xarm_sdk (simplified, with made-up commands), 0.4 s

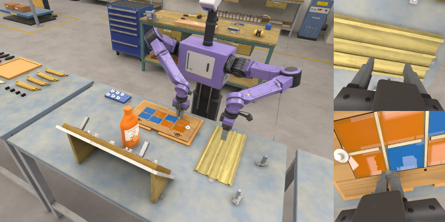R 384 34 34, 1 0 -100, 14 -99 0, 11. L 440 350 108, 0 0 -100, -99 -14 0, 67. Base. Camera 1292 537 865, -66 -44 -61, -58 82 4
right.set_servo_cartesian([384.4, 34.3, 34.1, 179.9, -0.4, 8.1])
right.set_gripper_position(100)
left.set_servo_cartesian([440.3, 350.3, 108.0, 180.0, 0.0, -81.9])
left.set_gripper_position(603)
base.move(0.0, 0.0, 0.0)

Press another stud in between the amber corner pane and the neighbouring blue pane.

right.set_servo_cartesian([387.2, 35.9, 36.7, 180.0, -0.6, 8.1])
right.set_gripper_position(254)
left.set_servo_cartesian([440.5, 350.6, 107.7, 180.0, 0.0, -81.9])
